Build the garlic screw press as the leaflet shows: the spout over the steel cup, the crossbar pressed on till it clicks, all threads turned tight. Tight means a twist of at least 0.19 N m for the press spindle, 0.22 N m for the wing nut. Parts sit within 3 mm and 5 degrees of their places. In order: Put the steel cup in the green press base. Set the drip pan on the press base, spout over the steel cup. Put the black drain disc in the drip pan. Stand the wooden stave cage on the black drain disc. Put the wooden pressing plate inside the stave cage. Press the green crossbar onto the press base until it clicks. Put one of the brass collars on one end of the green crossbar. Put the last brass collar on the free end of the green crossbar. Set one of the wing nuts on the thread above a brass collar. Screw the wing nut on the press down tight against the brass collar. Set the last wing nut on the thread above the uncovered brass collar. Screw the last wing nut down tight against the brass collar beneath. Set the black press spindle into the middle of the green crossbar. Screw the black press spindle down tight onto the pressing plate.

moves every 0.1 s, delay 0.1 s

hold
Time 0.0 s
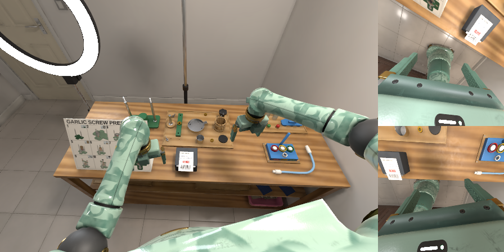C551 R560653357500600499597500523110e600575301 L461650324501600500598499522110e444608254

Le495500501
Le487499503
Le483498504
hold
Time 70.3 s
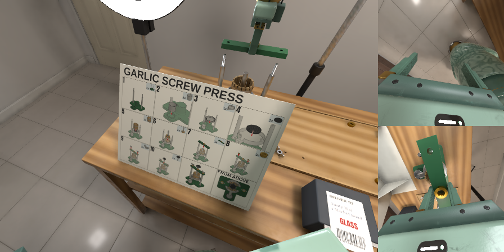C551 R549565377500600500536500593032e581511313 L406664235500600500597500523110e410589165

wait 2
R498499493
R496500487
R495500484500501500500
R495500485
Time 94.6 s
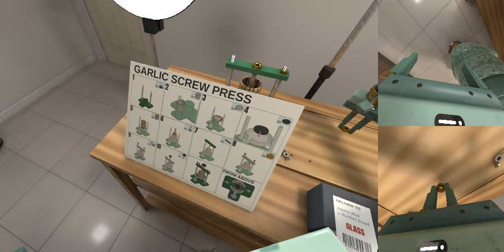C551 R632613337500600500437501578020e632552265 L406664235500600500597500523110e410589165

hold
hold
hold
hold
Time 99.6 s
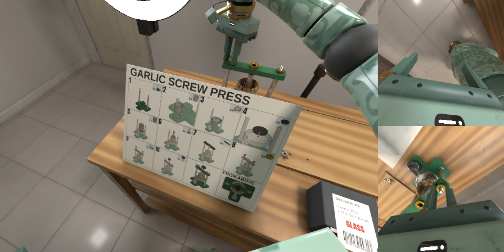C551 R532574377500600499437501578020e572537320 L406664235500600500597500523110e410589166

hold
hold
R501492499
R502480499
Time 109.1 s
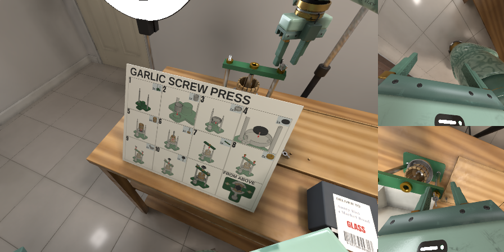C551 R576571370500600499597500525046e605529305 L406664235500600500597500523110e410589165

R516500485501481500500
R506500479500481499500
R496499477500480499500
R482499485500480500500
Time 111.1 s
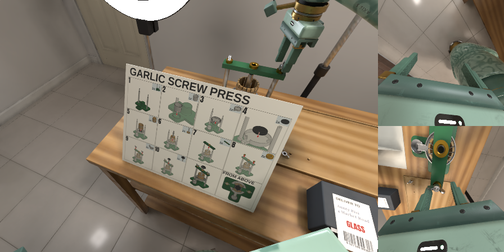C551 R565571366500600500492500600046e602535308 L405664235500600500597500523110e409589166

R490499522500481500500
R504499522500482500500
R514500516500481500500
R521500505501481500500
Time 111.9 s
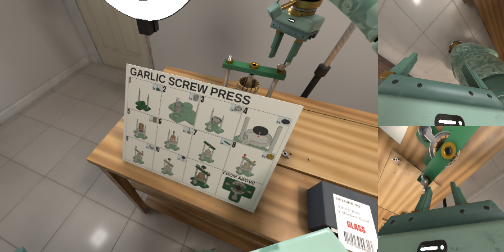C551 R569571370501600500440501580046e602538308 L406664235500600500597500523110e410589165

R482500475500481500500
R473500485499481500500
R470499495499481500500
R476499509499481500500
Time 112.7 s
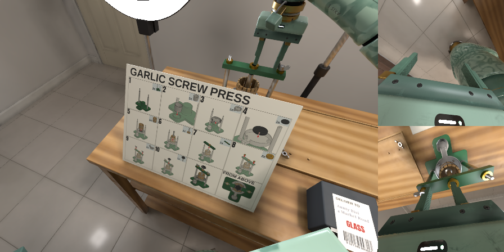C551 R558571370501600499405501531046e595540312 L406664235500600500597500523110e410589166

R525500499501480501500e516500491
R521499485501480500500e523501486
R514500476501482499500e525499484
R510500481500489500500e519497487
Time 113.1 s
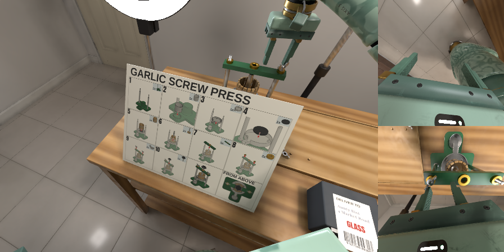C551 R565571366500600500400500506046e603540307 L406664235500600500597500523110e410589166

R508500491
R505499498
hold
hold
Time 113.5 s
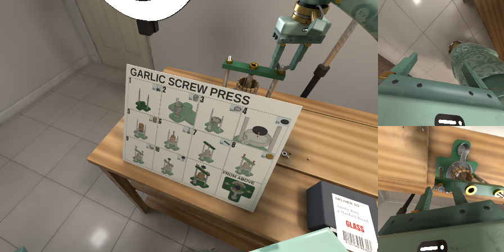C551 R568571363500600500400500500046e606539305 L405664235500600500597500523110e410589166

hold
hold
R500500500500500500460
R500500500500500500460
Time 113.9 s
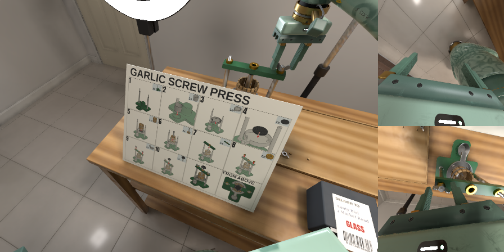C551 R568571363500600500400500500017e606539305 L406664235500600500597500523110e410589166

R501500500500500499465
hold
R501499500500503500500
R501500500500523500500
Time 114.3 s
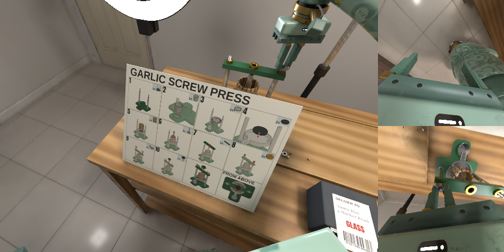C551 R568571363500600500400500505015e606539306 L406664235500600500597500523110e410589166

R501500500500544500500
R501500500500555500500
R501500500500558500500
R501500500500558500500
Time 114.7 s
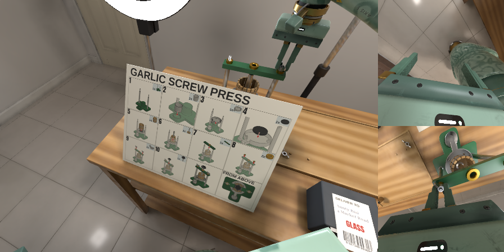C551 R568571363500600500433500574015e607535305 L406664235500600500597500523110e410589166

R501500500500557500500
R501500500500557500500
R501500500500557500500
R501500500500557500500
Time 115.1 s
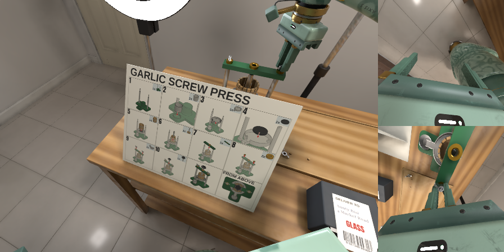C551 R568571363500600500500500600015e607531304 L406664235500600500597500523110e410589166

R501500500500556500500
R501500500500558500500
R500500500500554500500
R501500500500534500500
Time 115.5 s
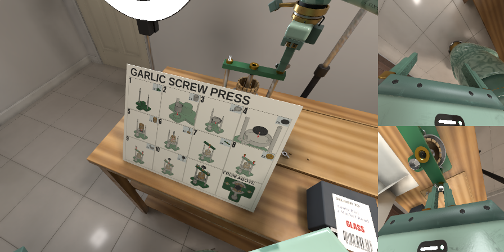C551 R568571363500600499572500569015e608527303 L406664235500600500597500523110e410589166

R501500500500514500500
hold
hold
R501500500500501500538
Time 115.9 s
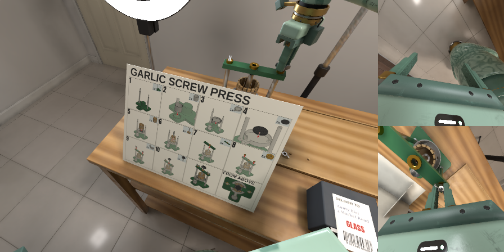C551 R568571363500600499579500561017e608526303 L406664235500600500597500523110e410589166

hold
hold
hold
R499497499
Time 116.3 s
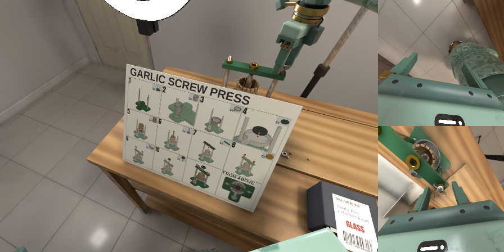C551 R568571363500600499580500560053e608526303 L406664235500600500597500523110e410589166

R499487499
R500477497500501500500
R502477490500503500500
R504485481500506500500
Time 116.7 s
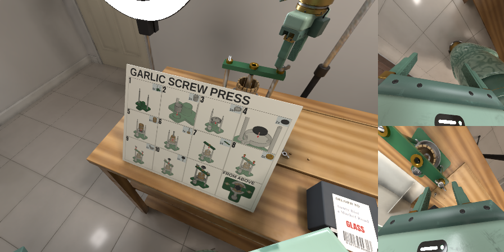C551 R568564362500600500581500559053e608523302 L406664235500600500597500523110e410589166

R506496468500510500500
R508505458500514500500
R509512451500516500500
R509515451499516500500
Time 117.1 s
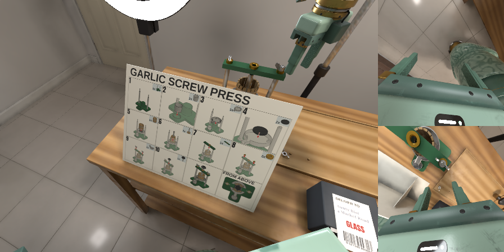C551 R572566343501600501591499540053e618524292 L406664235500600500597500523110e410589166

R509517450499516500500
R509517452499516501500
R508519456499514501500
R507521462499512500500
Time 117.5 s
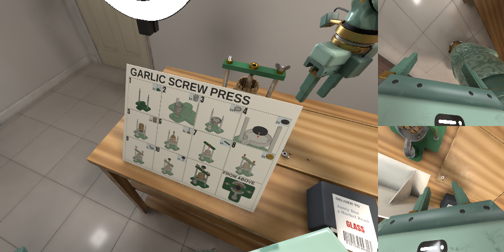C551 R575572326500600501598500522053e628531278 L405664235500600500597500523110e410589166

R505529475499508500500
R503535487499504500500
R501537495499502500500
R500534499
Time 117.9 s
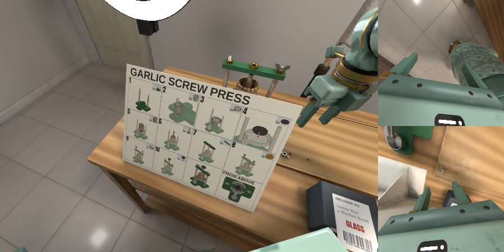C551 R576588319500600500599500514053e631535272 L405664235500600500597500523110e410589166

R500527500
R500520500
R500511499
hold
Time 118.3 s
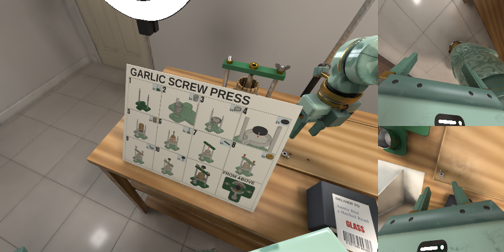C551 R577595319500600500599500514053e631537272 L405664235500600500597500523110e410589166

hold
hold
R501513501500500500476
R502527502
R502537502
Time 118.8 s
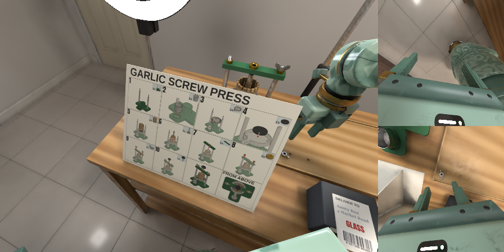C551 R577601319500600499599500514029e631537272 L406664235500600500597500523110e410589166

R501541501
R501538500
R501533500
R500527499
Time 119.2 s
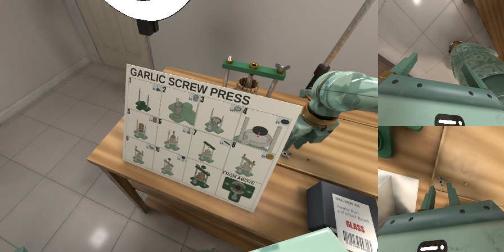C551 R577617320501600499599500514029e630540275 L406664235500600500597500523110e410589166

R500519499
R500510500
hold
hold
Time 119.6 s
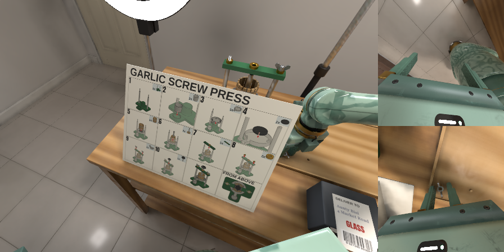C551 R577622320501600499599500514029e629541277 L406664235500600500597500523110e410589166

hold
R500500500500500500471
hold
hold
hold
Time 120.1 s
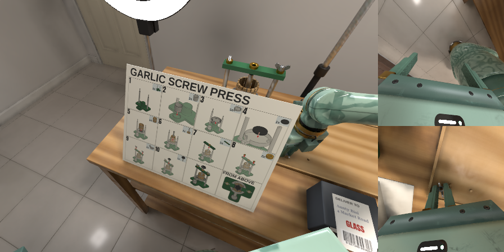C551 R577622320501600499599499514014e629540277 L406664235500600500597500523110e410589166

R499492500
R499478500
R500463500
R500451499
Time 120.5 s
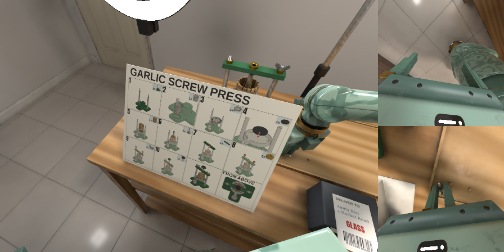C551 R577616320500600500599500514014e630539274 L406664235500600500597500523110e410589166

R500446500
R500443500
R500444500
R500443500
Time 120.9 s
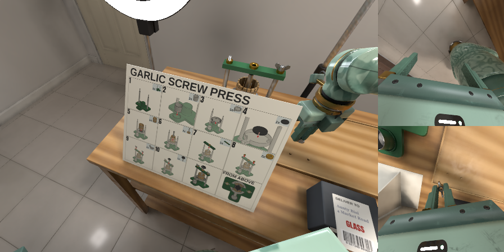C551 R577591320500600500599500514014e631537271 L406664235500600500597500523110e410589166

R497450504500497500500
R492462510500493500500e493485516 Le500500499
R483475520499486500500
R474483532500478500500
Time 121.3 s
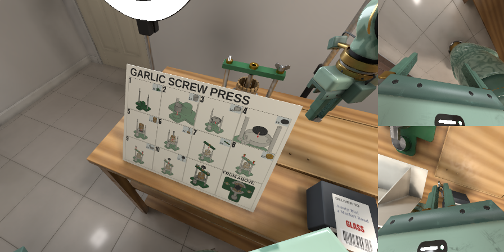C551 R575575323500600500598500521014e628531278 L405664235500600500597500523110e410589166

R467488539500472500500
R465490542501470500500
R465490543501470500500
R465490543501469500500
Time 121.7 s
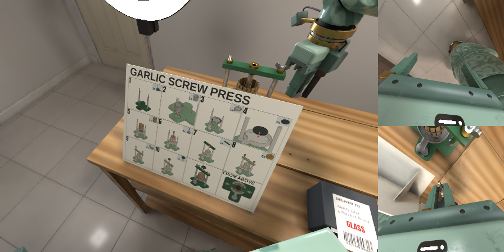C551 R561570339501600499582500558014e615524296 L406664235500600500597500523110e410589166

R465490543501470500500
R465490544501470500500
R465490543501470501500
R465491542501470501500
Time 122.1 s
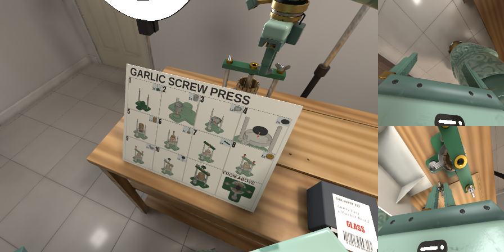C551 R545565359500600498545501589014e596522310 L406664235500600500597500523110e410589166

R467492540502472500500
R472495535502475500500
R477499528501480500500
R483504521501485500500
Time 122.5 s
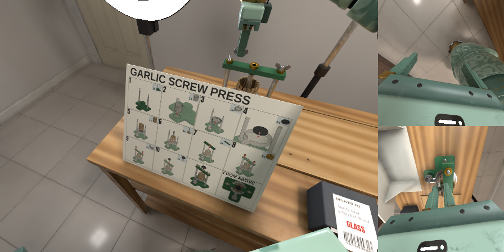C551 R534563373500600499513501599014e576524318 L406664235500600500597500523110e410589166

R490506513501491500500
R497503506501496500500
hold
hold
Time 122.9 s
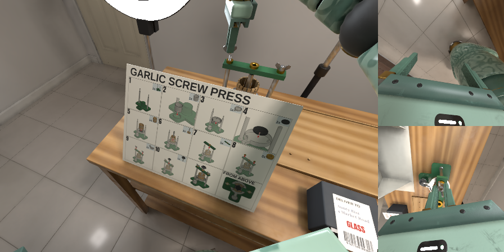C551 R530565377500600500501500600014e571525320 L406664235500600500597500523110e410589166

hold
R503501499
R506502498
R505505498
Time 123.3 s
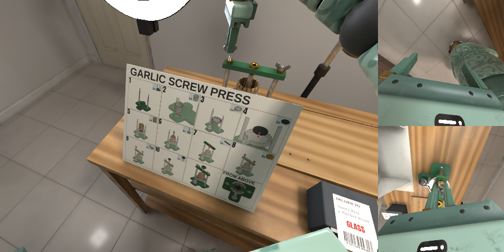C551 R531565377501600500501500600014e572525319 L406664235500600500597500523110e410589166

R501507499
R500510500
R500511500500504500500
R501508499500523500500
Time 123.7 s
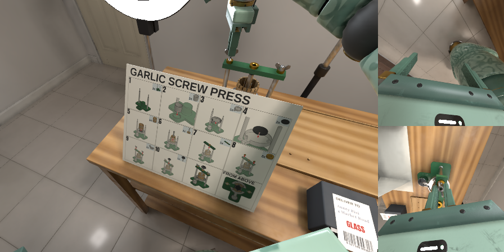C551 R531569377500600500502500600014e573528319 L406664235500600500597500523110e410589166

R500502499500543500500
R500501499500554500500
R500501499500556500500
R500501499500557500500
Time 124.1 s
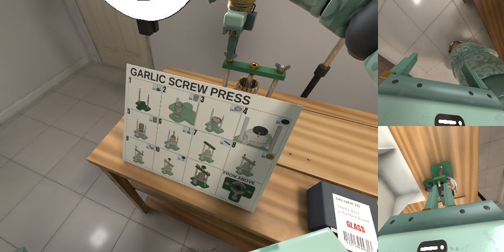C551 R531570377500600500567500574014e574524319 L406664235500600500597500523110e410589166

R500501499500557500500
R500501499500557500500
R500501499500557501500e499487498
R500501499500557501500
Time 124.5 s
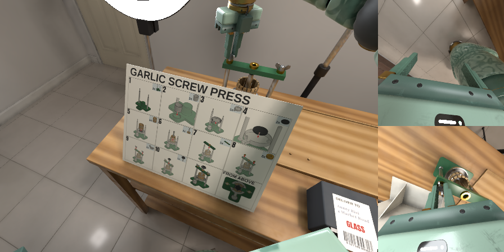C551 R531570377501600500599499511014e573520318 L406664235500600500597500523110e410589166

R500501499500552500500
R500501499500534500500
hold
R500501499499502500500
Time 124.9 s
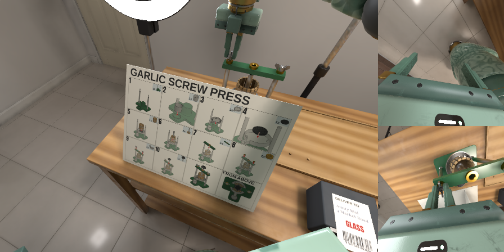C551 R531570377500600500588500452014e573517317 L406664235500600500597500523110e410590166

hold
hold
R500501499500500500532
hold
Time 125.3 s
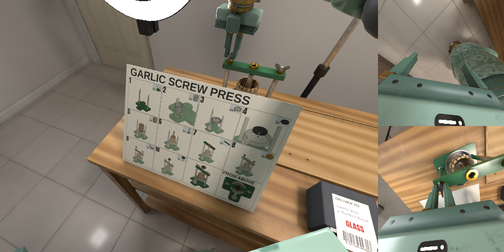C551 R531570377500600500587500451035e573517318 L406664235500600500597500523110e410589166

R500500499
hold
R498500498500498500500
R488502492500491500500
